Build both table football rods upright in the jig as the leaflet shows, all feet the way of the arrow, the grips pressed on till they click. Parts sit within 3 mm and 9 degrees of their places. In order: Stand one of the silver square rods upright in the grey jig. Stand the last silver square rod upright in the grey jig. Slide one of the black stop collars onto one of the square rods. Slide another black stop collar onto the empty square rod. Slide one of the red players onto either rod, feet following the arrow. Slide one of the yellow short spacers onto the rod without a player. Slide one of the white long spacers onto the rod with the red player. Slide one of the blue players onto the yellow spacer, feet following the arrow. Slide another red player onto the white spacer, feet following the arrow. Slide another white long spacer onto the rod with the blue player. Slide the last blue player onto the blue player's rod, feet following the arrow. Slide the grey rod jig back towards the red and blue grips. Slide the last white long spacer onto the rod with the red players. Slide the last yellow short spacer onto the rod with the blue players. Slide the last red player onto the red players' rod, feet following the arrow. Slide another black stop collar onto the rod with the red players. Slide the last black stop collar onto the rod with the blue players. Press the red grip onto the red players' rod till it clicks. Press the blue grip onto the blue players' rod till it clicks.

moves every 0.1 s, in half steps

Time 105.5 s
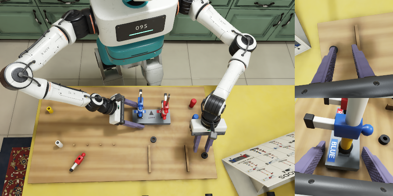C563 R514767358576565502502500400088e406673357 L575749315501593463400500497038e611687405

hold
hold
hold
Re493508503
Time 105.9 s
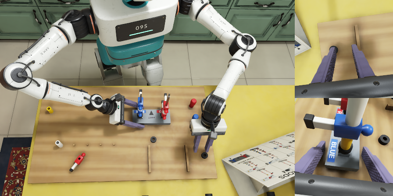C563 R514767358576565502502500400088e405674358 L575749315501593463400500497038e611687405

hold
hold
hold
Re491510504
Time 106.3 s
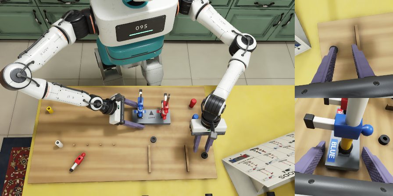C563 R514767358576565502502500400088e405675358 L575749315501593463400500497038e611687405

hold
hold
R497498499e492508506
R489488500e487492510
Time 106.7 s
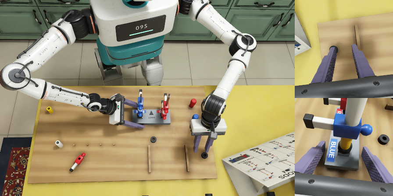C563 R513767358576565502502500400088e403677359 L575749315501593463400500497038e611687405

R479480502e487468512
R479478502497500499500
R484482502
hold
